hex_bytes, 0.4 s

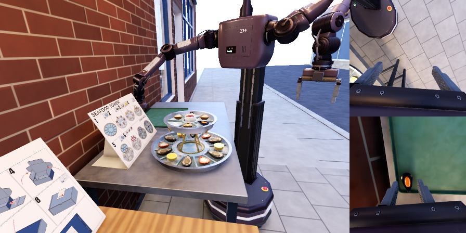R -293 430 1240, -14 99 2, 98 14 -15, 42. L 588 204 748, 0 100 0, 70 0 -72, 110. Base. Camera 482, -2 33 95, 100 5 0

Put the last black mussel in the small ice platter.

8097F09348008008009F0800800800800800800000800800800
